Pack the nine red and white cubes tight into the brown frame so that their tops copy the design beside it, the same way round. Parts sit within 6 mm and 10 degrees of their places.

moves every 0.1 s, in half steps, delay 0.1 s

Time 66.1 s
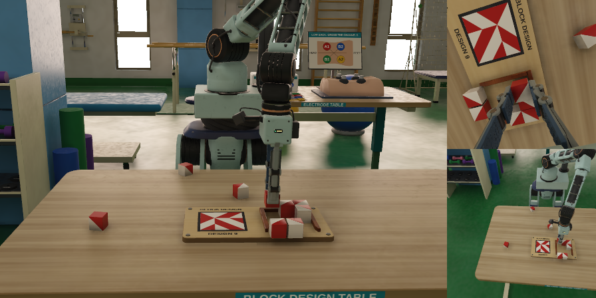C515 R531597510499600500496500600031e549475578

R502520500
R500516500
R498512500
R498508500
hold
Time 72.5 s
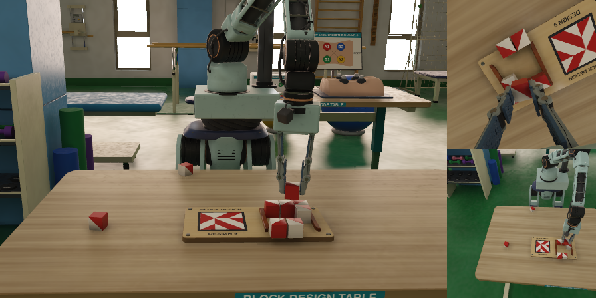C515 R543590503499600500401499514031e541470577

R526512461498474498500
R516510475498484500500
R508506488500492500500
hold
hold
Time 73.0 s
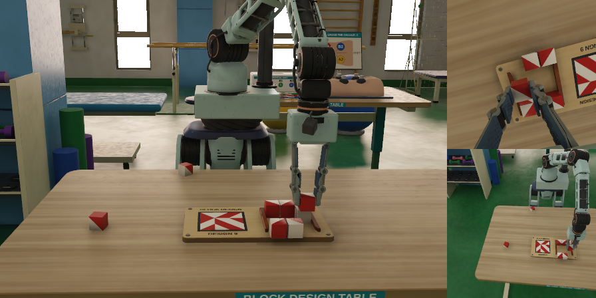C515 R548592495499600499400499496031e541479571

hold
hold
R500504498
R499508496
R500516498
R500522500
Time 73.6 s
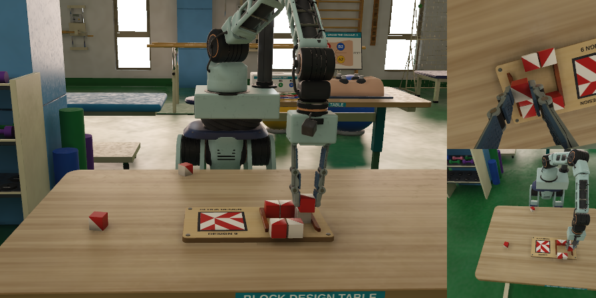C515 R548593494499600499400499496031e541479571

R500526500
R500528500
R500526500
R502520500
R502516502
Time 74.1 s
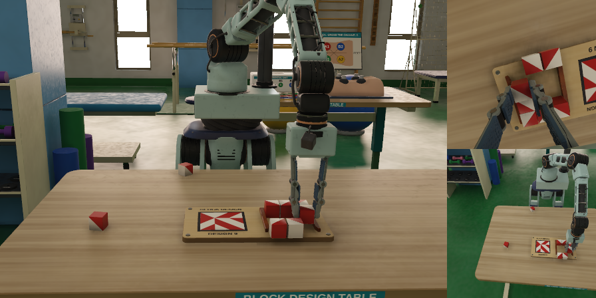C515 R548600494499600499400499496031e541483569

R503512504
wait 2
R500500500
hold
R500500500500500500510
R500500500500500500506
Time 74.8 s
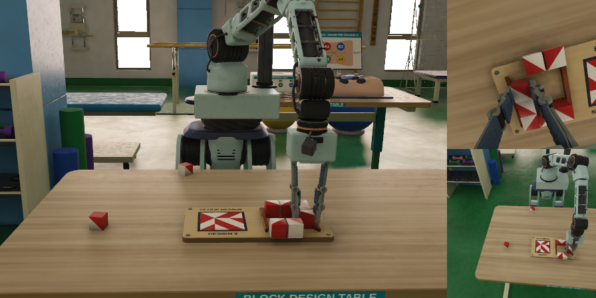C515 R549602495499600499400499496031e542484568

hold
hold
hold
hold
R500488500
R500472500
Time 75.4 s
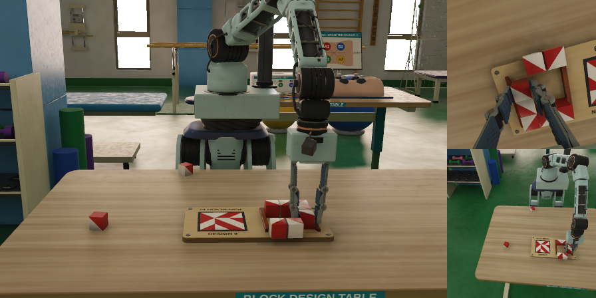C515 R549602495499600499400499496037e542484568

R500456500
R494450501
R470450501498500500500
R436458503496502501519
R403470504490504500500
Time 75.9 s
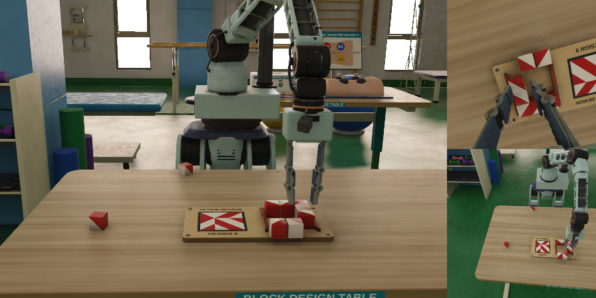C515 R544590495499600498400499497037e540477571

R381478506484504501500e459444521
R374486509482504503500e457448521
R371492508480506503500
R373498507480506501500
R373498507480506501500
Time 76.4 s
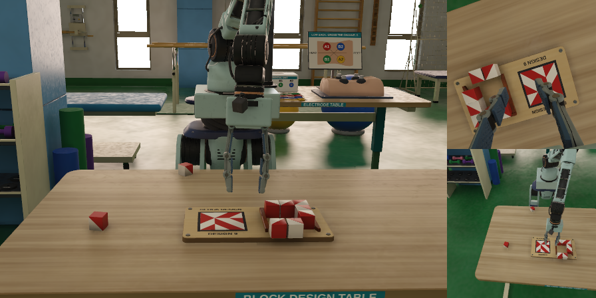C515 R512586497498598482400498501056e527463576

R373500507480506503500
R373504507480506503500
R373508507480506501500
R374510509480506501500
R376510509480504501500
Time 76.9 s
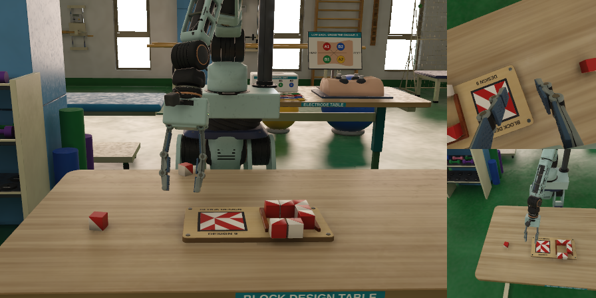C515 R478587499495593464400497507056e503457579

R378512509482504499500
R380518508482506499500
R383520506482506499500
R402520507484504499500
R420520505486502500500
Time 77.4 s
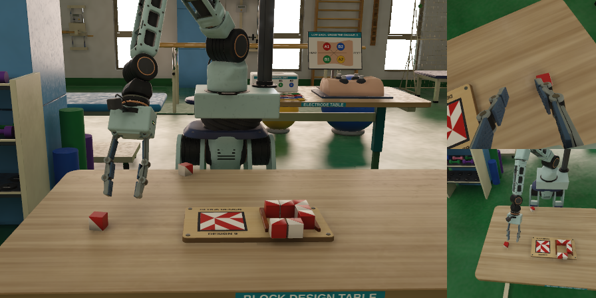C515 R449591501493586450401499511056e467461587

R446518505490502500500
R468512501494502499500
R484506501
hold
hold
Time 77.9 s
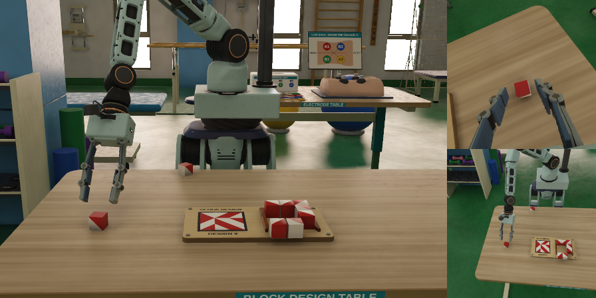C515 R435595501493582443401500513056e449468595

hold
R502512500
R502526498
R502536498
R502540498
R502536498498502500500
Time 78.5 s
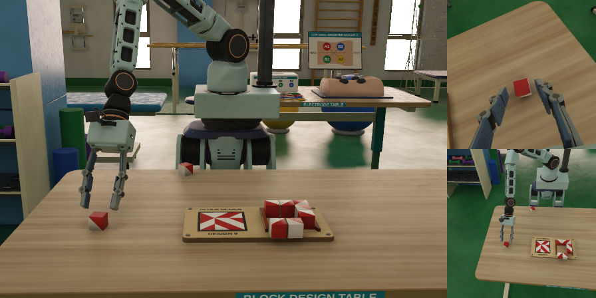C515 R436599501493582443401500513056e447472593

R500528500e478528502
R498518502500500500500e484520503
R498510500
hold
R502502500
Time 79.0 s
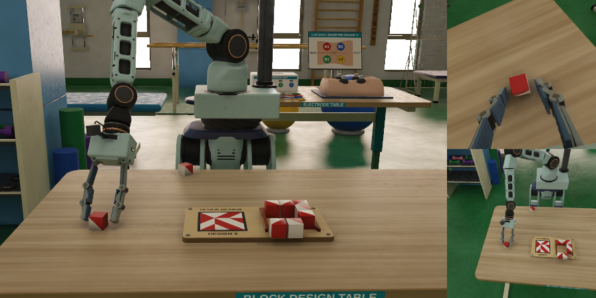C515 R435606501492582443401500514056e443478593

R500500500500500500464
hold
R500500500
hold
hold
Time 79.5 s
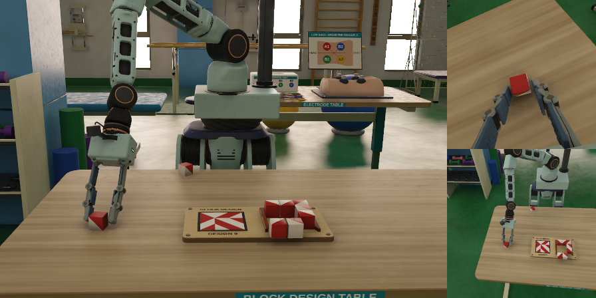C515 R436606501492582443401500514037e443478593

hold
hold
hold
R500486500
R504472501
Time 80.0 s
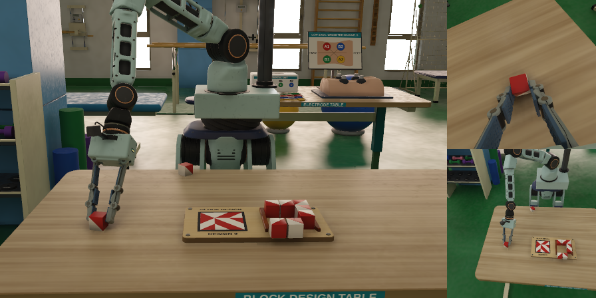C515 R436606501492582443401500514031e443478593

R524454500501502494500
R546444498506508485500
R573448500511516472500
R593456498517522459500
R599466495520526452500
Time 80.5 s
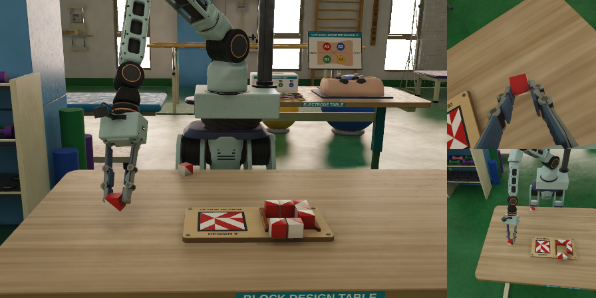C515 R448594501501585448404514522031e454467592

R600472493524528449500
R603480495526528451500
R603486497527528453500
R601490497529528457500
R603492497531528456500
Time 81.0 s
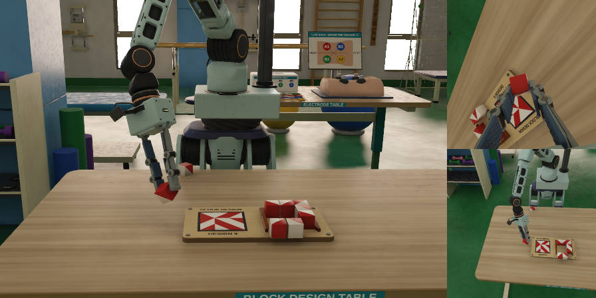C515 R475588500529589464427545552031e474461582

R603496495533528458500
R601500495536528459500
R603500495538528459500
R601502495538526461500
R601506495540524463500
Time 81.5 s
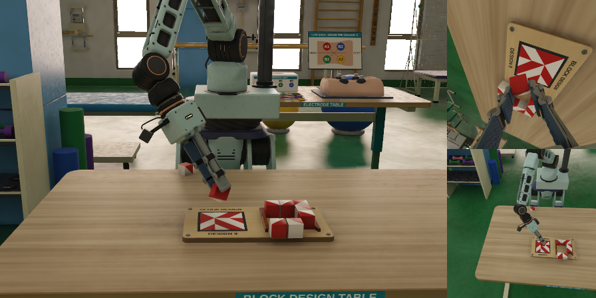C515 R503587499555582483463543582031e481468573

R601508495543524464500
R596510494543522466500
R590512495541520469500
R577516497536516474500
R559514498527512481500
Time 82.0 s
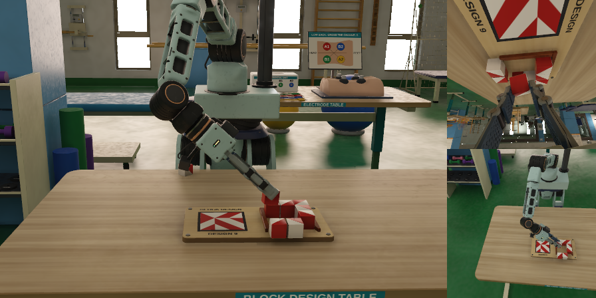C515 R529590497576565499490513599031e485483563

R542510497520508486500
R526508498513506492500
R512504500
R502500500502502498500
hold
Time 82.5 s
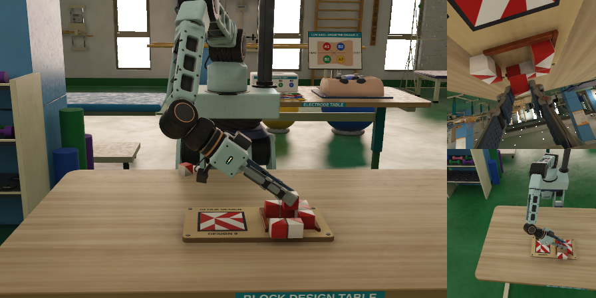C515 R537592497582557503496500600031e487492559

hold
hold
R500504500
R500510500
R500518500
R500524500
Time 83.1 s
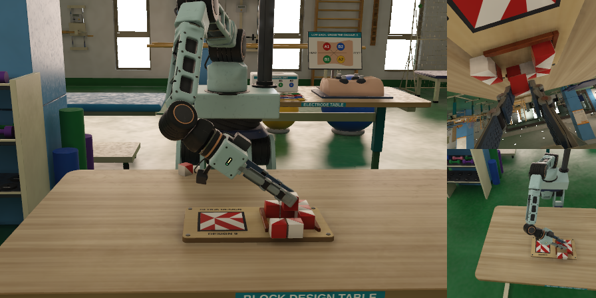C515 R537593497582557503497500600031e486493559

R500528500
R500526500
R500522498498500500500
R500520500
R500518500
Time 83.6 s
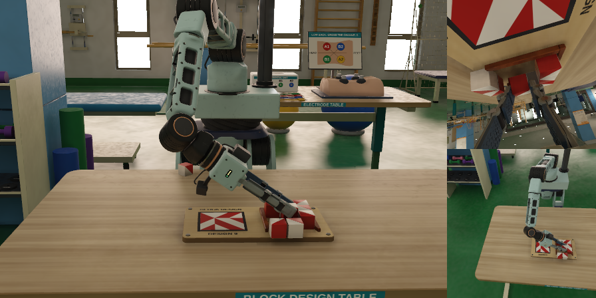C515 R537599497582557503496500600031e486498557

R502512500
R502506500
hold
hold
R500502500500500500510
R500502500500500500506
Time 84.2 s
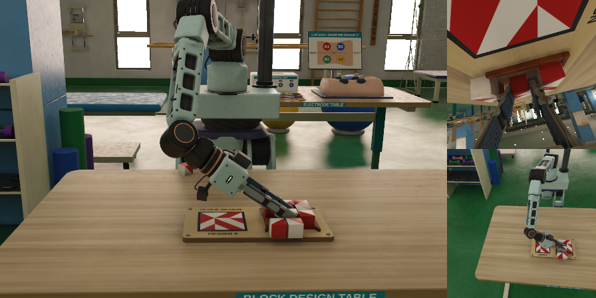C515 R537602497582557503496500600031e486500557

hold
hold
hold
hold
R500486500
R500472500
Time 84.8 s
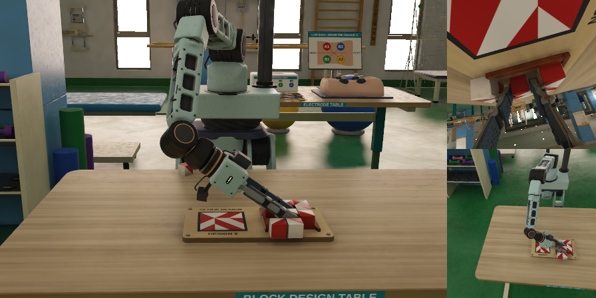C515 R537602497582557503496500600037e486500557

R500456500
R497450505
R482454527505500503500
R465464555508502509519
R450474575516504522500
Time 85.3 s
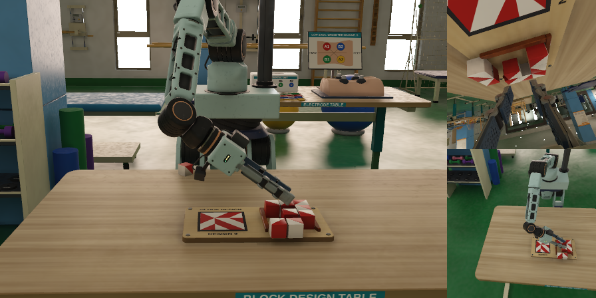C515 R535591501581559503497499600037e486490560

R442480589524506534500
R443484593527508542500
R439488594528512546500
R441494593526512546500
R441496593526512546500
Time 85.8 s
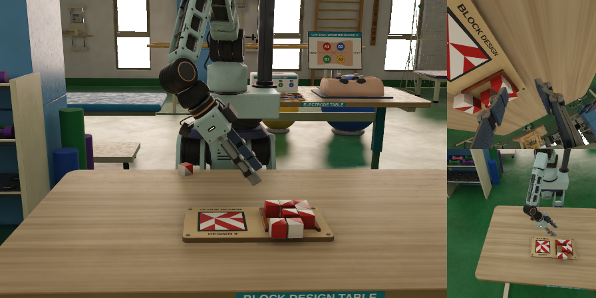C515 R519586525558581512511479597056e493466572

R443498593524514547500
R441502593522516547500
R443504593520516547500
R442506591521516549500
R443508593519516552500
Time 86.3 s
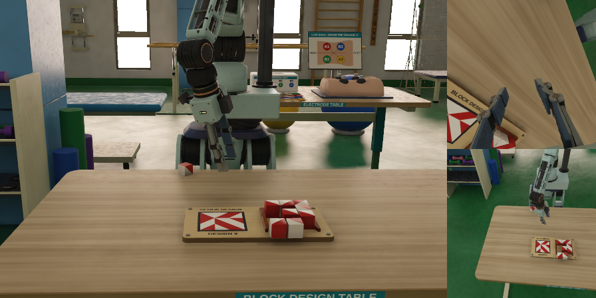C515 R504586550523595523536470588056e508453583

R442510591515516550500
R442512591513516551500
R442514591513516551500e585514508
R444518589511514551500e591528501
R449520582508514549500
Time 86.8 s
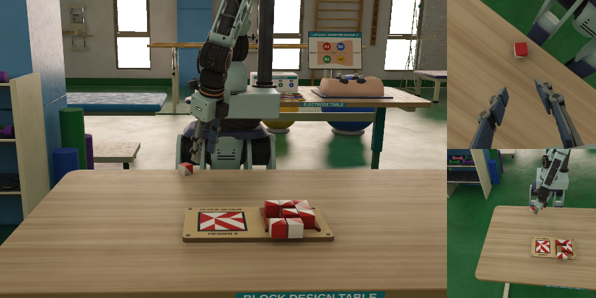C515 R488590575485593535561481577056e526451589

R455520569505512542500
R464520553504508534500
R476516537504504524500
R486514525503504516500
R493508509
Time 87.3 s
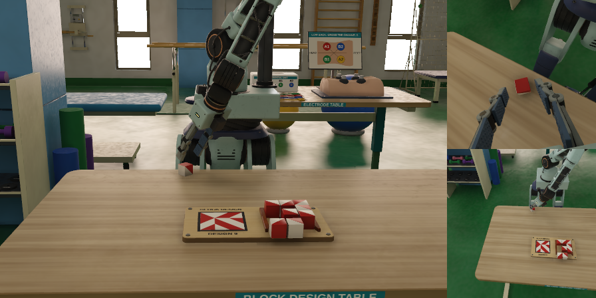C515 R479594590461582541570498571056e544461587

R496502503
hold
hold
R500512500
R500524500
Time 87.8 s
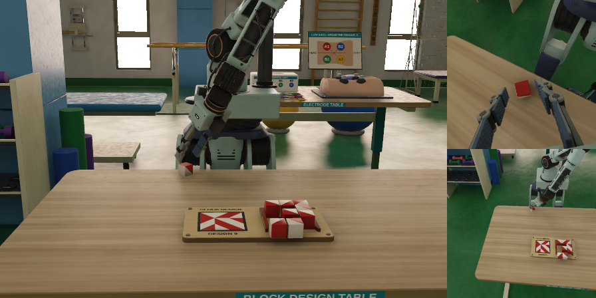C515 R478595591460582541571500571056e546463586

R498534500
R498538500
R500536502500498500500
R500528500
R500518500
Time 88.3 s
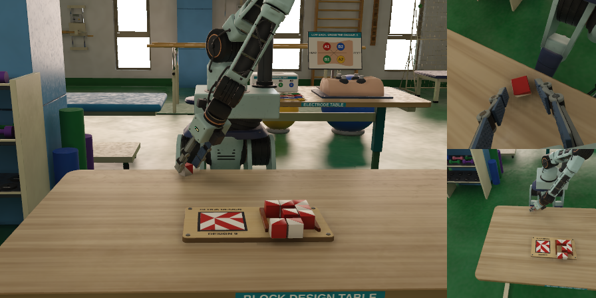C515 R478604592459581541570499571056e547470580

R500510498
hold
hold
R500500502498500500464
hold
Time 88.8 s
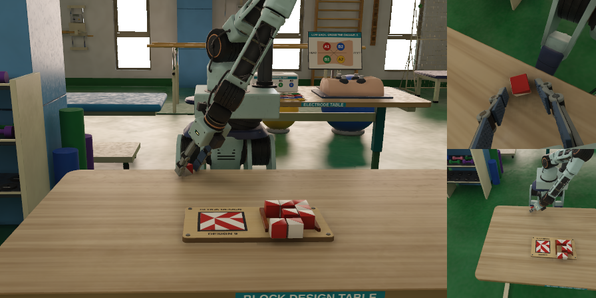C515 R478606591459582541570500571056e547472578

hold
hold
hold
hold
hold
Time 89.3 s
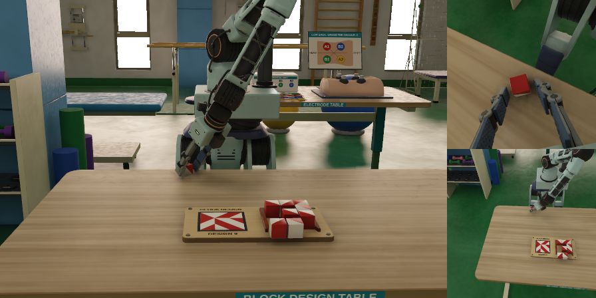C515 R478606592459582540570500571047e547472579

hold
hold
hold
hold
hold
R500486500
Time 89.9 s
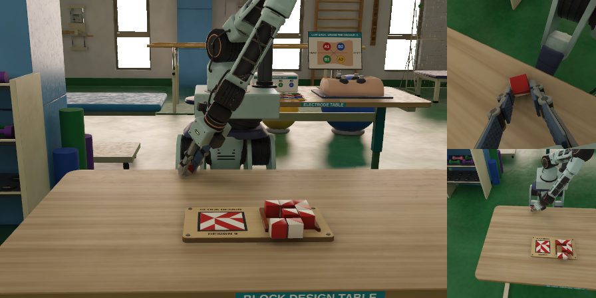C515 R478606592459582540570500571031e547472579

R501470496
R513454480501500494500
R524448459500496488500
R535448433500492474500
R547456417497488460500
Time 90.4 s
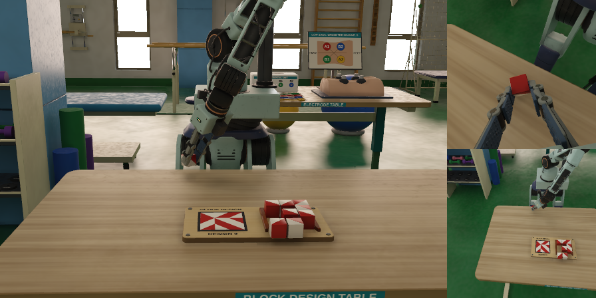C515 R481597587462584539569497572031e544463585

R549466405496486452500
R549474405492484451500
R550480402490484451500
R550484402487484449500
R552490402485484450500
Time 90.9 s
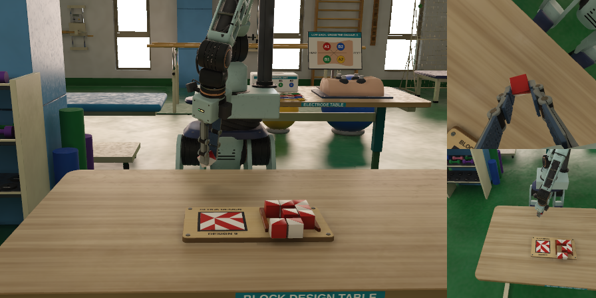C515 R495588560499595531550474582031e523452587

R551494404485484450500
R552496402483482450500
R550500400479484451500
R550502402478486451500
R552504402478486451500
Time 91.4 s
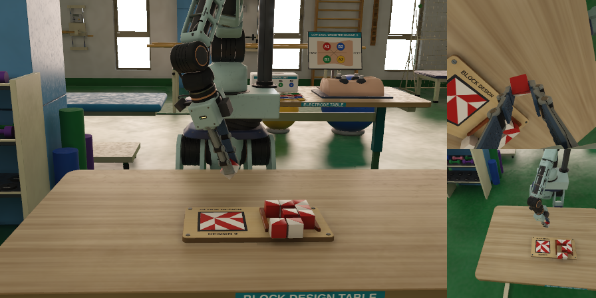C515 R509586534537591520524470593031e506458578

R552508402476486453500
R552512402474488454500
R551514406472490454500
R546516413473490458500
R540518426478494465500
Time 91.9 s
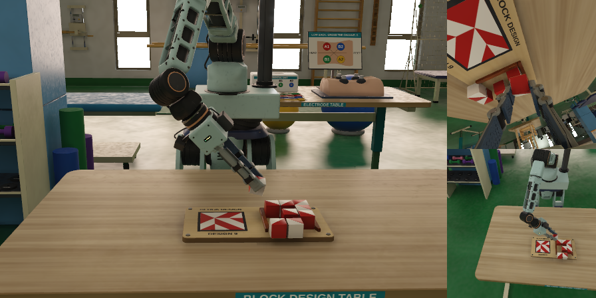C515 R522588509569571509501487599031e490476566

R533518442481496473500
R524514459486498480500
R514510475492500487500
R506506489495500493500
hold
